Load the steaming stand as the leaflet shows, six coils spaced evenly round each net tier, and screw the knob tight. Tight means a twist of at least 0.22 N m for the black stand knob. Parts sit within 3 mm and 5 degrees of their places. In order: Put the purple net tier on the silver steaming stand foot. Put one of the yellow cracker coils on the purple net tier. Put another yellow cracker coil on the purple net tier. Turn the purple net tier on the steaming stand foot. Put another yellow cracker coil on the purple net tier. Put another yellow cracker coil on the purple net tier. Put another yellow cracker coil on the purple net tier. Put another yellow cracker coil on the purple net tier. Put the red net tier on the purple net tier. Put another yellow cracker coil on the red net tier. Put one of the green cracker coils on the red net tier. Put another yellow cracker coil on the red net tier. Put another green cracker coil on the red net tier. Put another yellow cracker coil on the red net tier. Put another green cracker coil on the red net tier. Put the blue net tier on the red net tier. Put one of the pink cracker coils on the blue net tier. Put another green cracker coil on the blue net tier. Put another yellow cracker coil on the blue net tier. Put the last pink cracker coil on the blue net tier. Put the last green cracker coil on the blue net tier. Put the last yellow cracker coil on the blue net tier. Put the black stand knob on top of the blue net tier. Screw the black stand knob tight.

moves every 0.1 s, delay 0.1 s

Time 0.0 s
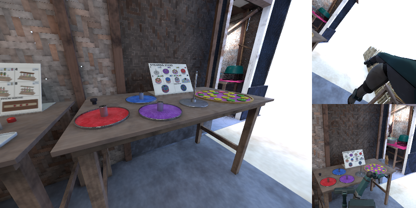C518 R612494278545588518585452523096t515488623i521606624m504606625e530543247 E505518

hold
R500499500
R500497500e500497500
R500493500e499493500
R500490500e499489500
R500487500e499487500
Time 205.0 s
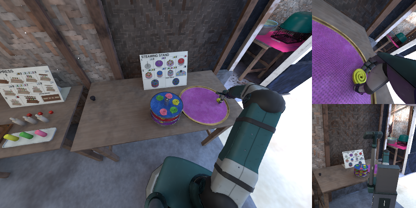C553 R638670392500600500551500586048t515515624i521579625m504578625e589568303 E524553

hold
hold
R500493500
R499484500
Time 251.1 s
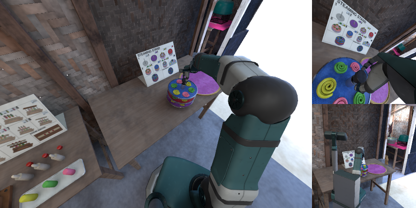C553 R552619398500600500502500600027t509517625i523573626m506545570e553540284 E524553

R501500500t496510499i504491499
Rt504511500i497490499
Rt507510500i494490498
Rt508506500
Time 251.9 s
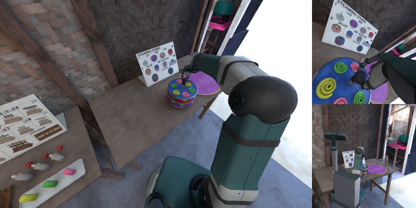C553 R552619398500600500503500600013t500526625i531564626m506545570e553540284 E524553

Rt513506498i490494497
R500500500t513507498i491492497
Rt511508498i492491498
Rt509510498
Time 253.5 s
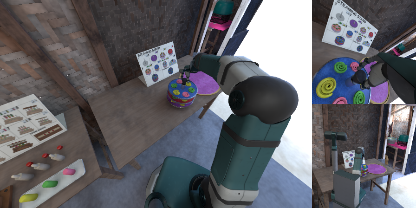C553 R553619398500600500503500600010t498529625i534563626m506545570e553540284 E524553

Rt508504500i493493498
Rt510504499i492494497
Rt511504499i491494497
Rt513505499i491494498
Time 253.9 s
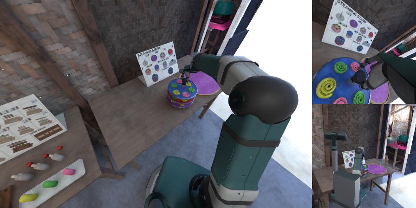C553 R552619398500600500503500600014t501526625i530565626m506545570e553540284 E524553

Rt513506499i491493498
Rt513507498i492491498
R500499500t511509498i494490498
Rt506500500i496500500
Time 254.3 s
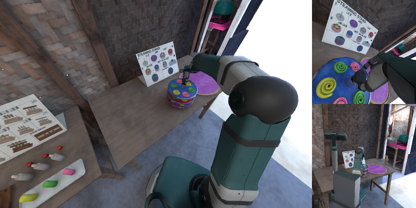C553 R552619398500600500503500600021t512521625i519569626m506545570e553540284 E524553

Rt503498500i498502500
Rt502496500i499504500
R500500500t498497499i502503499
Rt490499499i509501499
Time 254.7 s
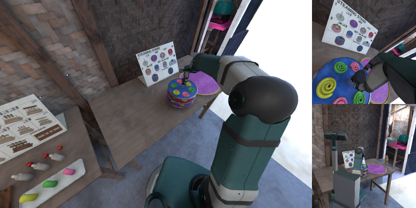C553 R552619398500600500502500600025t517518625i514572626m506545570e553540284 E524553

Rt483504500i516496500
Rt482507500i518493500
Rt488509500i511492500
R501500500t497510500i502491499
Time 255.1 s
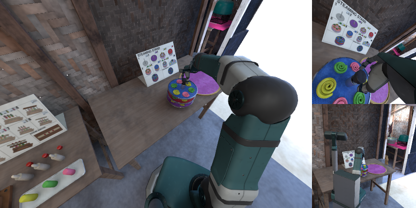C553 R552619398500600500503500600022t501520625i531570626m506545570e553540284 E524553

Rt505511500i496490499
Rt508510500i494490498
Rt508505500i494492498
Rt509504500i494493498
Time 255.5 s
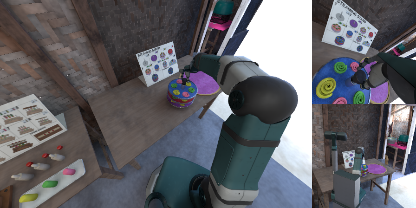C553 R553619398500600500503500600010t498529625i533563626m506545570e553540284 E524553

Rt510504500i493494498
Rt511504499i492494497
Rt513505499i491494497
R500500499t513505499i490494498
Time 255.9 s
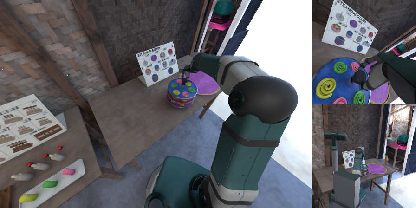C553 R552619398500600500503500600015t502525625i529566626m506545570e553540284 E524553

Rt513507499i491493498
Rt512508498i493491498
hold
Rt505499500i497501500
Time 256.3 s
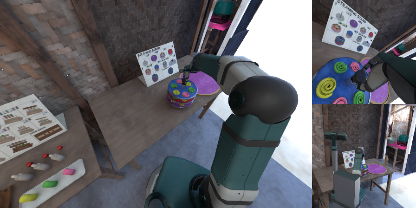C553 R552619398500600500502500600021t513521625i517569626m506545570e553540284 E524553

Rt503496500i498504500
Rt501496500i500504500
R500500500t494497500i507502500
Rt485501500i514498500
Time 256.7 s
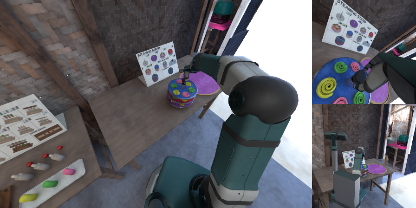C553 R552619398500600500502500600026t517518625i514573626m506545570e553540284 E524553

R501500500t481506500i518494500
Rt485509500i514492500
Rt494510499i506491499
Rt503511499i498490498
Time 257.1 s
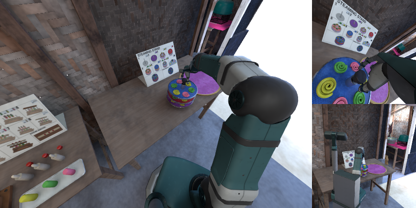C553 R553619398500600500503500600020t498521625i533568626m506545570e553540284 E524553

Rt507511500i494490498
Rt508506500
Rt508505500i494493498
Rt509504500i493493498
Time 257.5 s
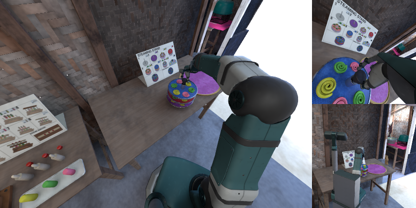C553 R553619398500600500503500600010t499529625i533563626m506545570e553540284 E524553

Rt511503500i492494498
Rt512504499i491494497
Rt513505498i491494497
R500500500t513506498i491493497
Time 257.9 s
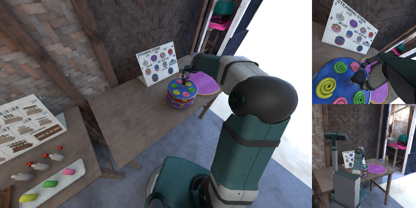C553 R552619398500600500503500600016t504524625i527567626m506545570e553540284 E524553

Rt512508499i492491498
Rt510509498i494491498
Rt506500500i496500500
Rt504497500i498503500
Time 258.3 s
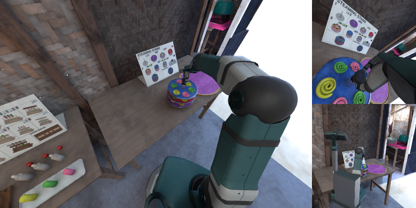C553 R552619398500600500502500600021t514521625i516569625m506545570e553540285 E524553

Rt502496500i499504500
Rt497497500i503503500
R500500500t488500500i511500500
Rt482505500i518496500
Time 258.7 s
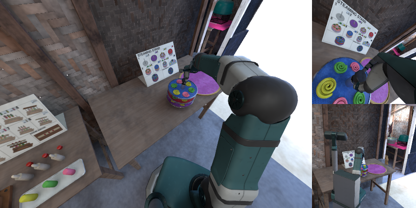C553 R552619398500600500502500600027t517517625i515573626m506545570e553540285 E524553

R501500499t482508500i517493500
Rt490509500i509492500
Rt500510500i501491499
Rt507511499i495489498
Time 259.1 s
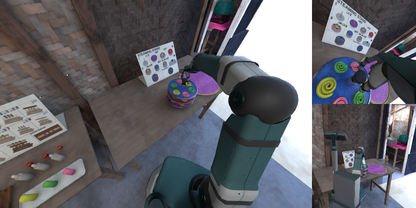C553 R553619397500600500503500600018t496523625i535567626m506545570e553540284 E524553

R500500500t508510499i494490497
Rt508505500i494492498
Rt508504500i493493498
Rt509503500i492494498
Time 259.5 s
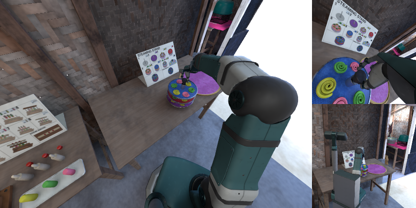C553 R553619398500600500503500600010t499529624i533563625m506545570e553540284 E524553

Rt511503499i491494497
Rt513504499i491494498
Rt513506499i491493498
Rt513507499i492492498
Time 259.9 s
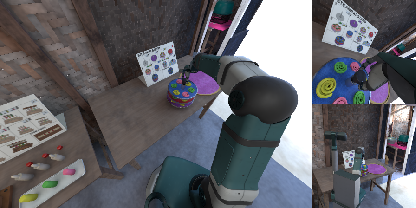C553 R552619398500600500503500600018t505523625i525568626m506545570e553540284 E524553

Rt511509498i494491497
R499500500i497490498
Rt504498500i498502500
Rt503495500i499504500
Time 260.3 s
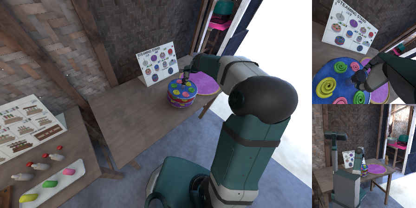C553 R552620398500600500502500600021t515521625i515569626m506545570e553540284 E524553

Rt501496500i501504500
Rt493498500i508502500
R501500500t484503500i515497500
Rt481507500i518493500
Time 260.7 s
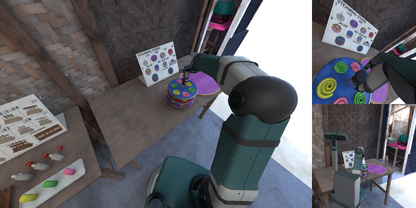C553 R552619398500600500502500600027t515517625i517573626m506545570e553540284 E524553

R501500500t486509499i512492499
Rt496509499i504491499
Rt504510500i497490499
Rt507510500i494490498
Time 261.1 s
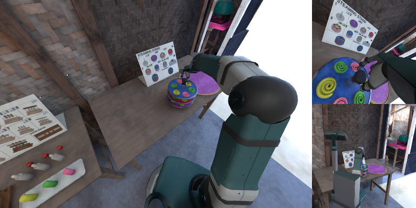C553 R552619398500600500503500600014t496525625i534565625m506545570e553540285 E524553

Rt508506500
Rt508505500i494493498
Rt509504500i493494498
Rt511504500i492495498
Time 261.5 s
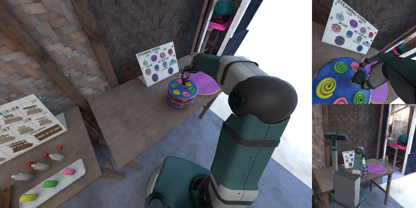C553 R552619398500600500503500600011t499527625i532563626m506545570e553540284 E524553

Rt512505499i491495498
Rt513506498i490494497
Rt513507498i491493497
Rt512508498i493491498
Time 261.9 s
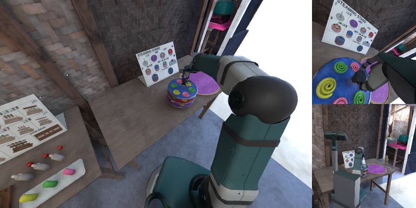C553 R552619398500600500502500600019t507522625i523568626m506545570e553540285 E524553

Rt510510498i496491498
Rt505499500i497501500
Rt503496500i498504500
Ri499504500
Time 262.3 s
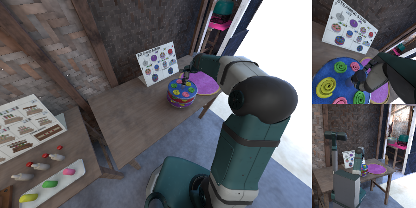C553 R552620398500600500502500600022t516520625i515570625m506545570e553540285 E524553

Rt496497500i505503500
R500500500t487501500i513499500
Rt481505500i518494500
Rt482508500i515492500
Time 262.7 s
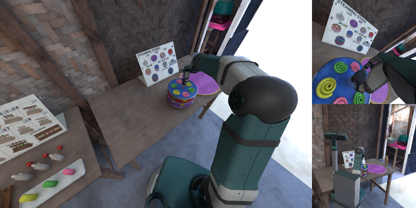C553 R552619398500600500503500600027t512517625i520573626m506545570e553540285 E524553

R501500500t491509500i507492500
Rt501511500i499491499
Rt507512500i494489498
Rt509507500
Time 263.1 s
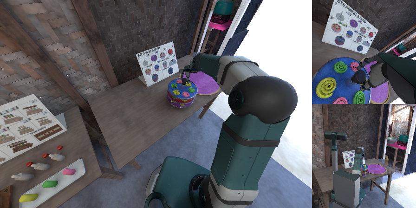C553 R553619398500600500503500600013t497526625i534564626m506545570e553540285 E524553

Ri494493498
Rt509504500i494493498
Rt510504499i492494497
Rt512504499i492494497
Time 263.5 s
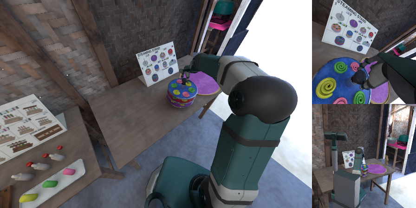C553 R552620398500600500503500600012t500527625i531564626m506545570e553540285 E524553

Rt513505498i491494497
R500499499t513506499i491493498
Rt513508498i492492498
Rt511509498i494491498
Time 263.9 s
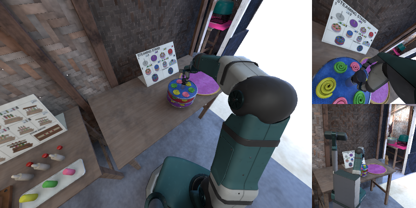C553 R552620398500600500502500600020t508522625i522568626m506545570e553540284 E524553

Rt507500500i496500500
Rt504497500i498502500
Rt503496500i499504500
R500500500t498497500i502503500
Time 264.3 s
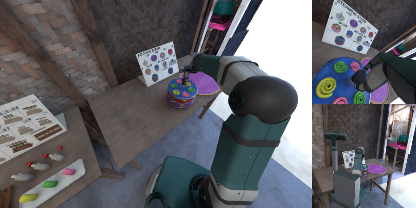C553 R552620398500600500502500600023t516519625i515571626m506545570e553540284 E524553

Rt490499500i510501500
Rt482504500i516496500
Rt481508500i517493500
Rt488509500i510492500
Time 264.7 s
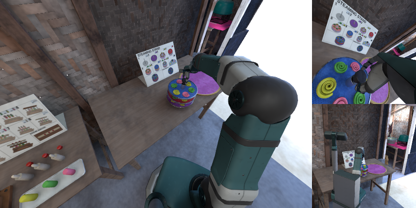C553 R552620398500600500503500600026t507517625i524572626m506545570e553540284 E524553

R501500500t498510500i502491499
Rt506511499i496490498
Rt508510499i494490497
Rt508505500i495492498
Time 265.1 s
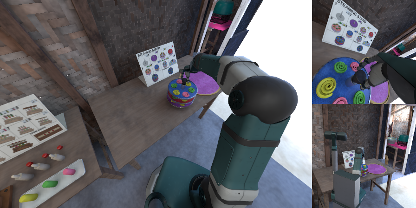C553 R553620398500600500503500600011t498528625i534563626m506545570e553540285 E524553

Rt508504500i494493498
Rt510504500i493494498
Rt511504499i491494498
Rt513505499i491494498
